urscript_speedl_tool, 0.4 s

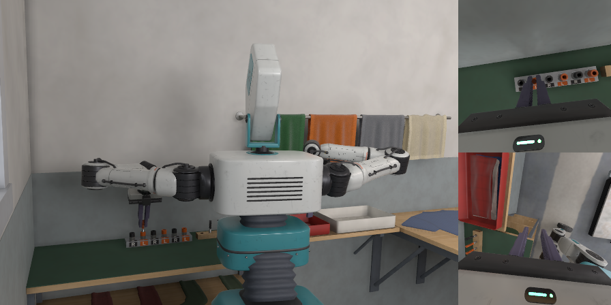R 314 438 1632, -1 99 14, 42 13 -90, 34. L -346 521 1706, -13 93 35, 94 0 35, 10. Base. Camera 609, 0 13 99, 100 -2 0

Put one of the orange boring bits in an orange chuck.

speedl(in_tool([0.000, 0.000, 0.000, 0.00, 0.00, 0.00]), a=5) # right
rq_move(187) # right
speedl(in_tool([-0.006, 0.000, 0.015, 0.00, 0.00, 0.00]), a=5) # left
rq_move(255) # left
set_base([0.000, 0.000, 0.000])
